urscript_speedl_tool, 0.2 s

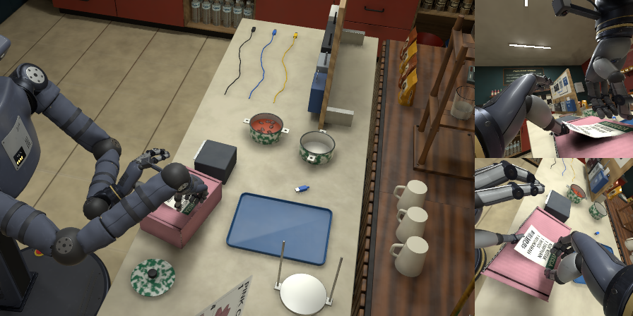R -125 1163 1024, -16 99 -3, 48 11 87, 36, tips 15 21 124, 21 72 125, 4 73 125, -13 73 122, -27 75 109. L -190 1127 1107, 87 27 40, -11 92 -38, 96, tips 16 9 123, 21 -106 124, 4 -106 126, -12 -106 122, -28 -105 102. Base. Camera 1280, 2 69 72, 100 -3 0

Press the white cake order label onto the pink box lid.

speedl(in_tool([0.000, 0.000, 0.000, 0.00, 0.00, 0.00]), a=5) # right
rq_move(160) # right
set_thumb([0.000, 0.000, 0.000]) # right
set_index([0.000, 0.000, 0.000]) # right
set_middle([0.000, 0.000, 0.000]) # right
set_ring([0.000, 0.000, 0.000]) # right
set_little([0.000, 0.000, 0.000]) # right
speedl(in_tool([0.000, 0.000, 0.000, 0.00, 0.00, 0.00]), a=5) # left
rq_move(0) # left
set_thumb([-0.005, 0.000, 0.000]) # left
set_index([0.000, 0.000, 0.000]) # left
set_middle([0.000, 0.000, 0.000]) # left
set_ring([0.000, 0.000, 0.000]) # left
set_little([0.000, 0.000, 0.000]) # left
set_base([0.000, 0.000, 0.00])
